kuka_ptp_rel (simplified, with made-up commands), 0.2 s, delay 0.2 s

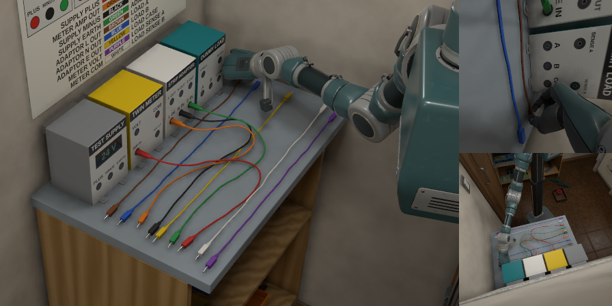R joints 9 31 33 57 25 -26 -64, 461 -692 14, 5 -71 -70, 100 5 2, 0, tips 15 37 124, 16 58 124, 7 43 65, -10 40 58, -21 40 53. Torso joints 860. Base. Camera 216 921 1104, 12 -76 -63, -98 -20 6

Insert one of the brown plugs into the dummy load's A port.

PTP_REL {A1 -7.02, A2 6.41, A3 1.07, A4 7.42, A5 17.58, A6 -12.10, A7 -6.96}
SET_middle({middle_x -0.1, middle_y 1.1, middle_z -1.1})
SET_ring({ring_x 0.2, ring_y 0.8, ring_z -1.9})
SET_base({forward 0.1, left 0.0, turn_left 0.09})
